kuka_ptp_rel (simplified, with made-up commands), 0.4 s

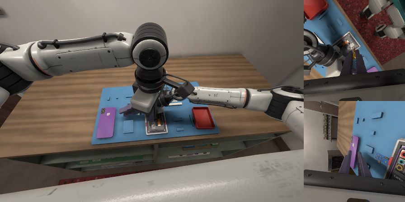R joints 58 37 -87 100 -66 25 -149, 417 80 56, 4 90 -43, -2 -43 -90, 20. L joints 87 8 -83 106 89 -97 -23, 337 -33 138, -1 0 -100, -86 51 0, 10. Torso joints 409. Base. Head -8 54. Camera 142 -10 507, 58 -8 -81, -13 -99 0

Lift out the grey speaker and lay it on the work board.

R: PTP_REL {A1 0.34, A2 0.10, A3 -0.10, A4 0.27, A5 -0.10, A6 -0.03, A7 0.43}
L: PTP_REL {A1 0.95, A2 0.09, A3 -0.38, A4 0.05, A5 0.41, A6 0.29, A7 -51.10}
L: GRIP(0.0)
SET_torso({t1 -2.2})
